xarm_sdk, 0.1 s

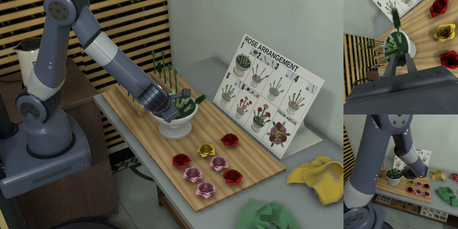R 447 -145 1005, 51 52 -68, 11 -83 -55, 28. Base. Camera -77 -1223 1841, 35 73 -58, 88 -47 -6
arm.set_servo_cartesian([446.6, -145.0, 1004.8, -141.3, -28.9, -13.7])
arm.set_gripper_position(215)
base.move(0.0, 0.0, 0.0)

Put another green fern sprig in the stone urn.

arm.set_servo_cartesian([442.3, -153.7, 1015.3, -141.3, -28.9, -13.6])
arm.set_gripper_position(261)
base.move(0.1, 0.0, 0.0)
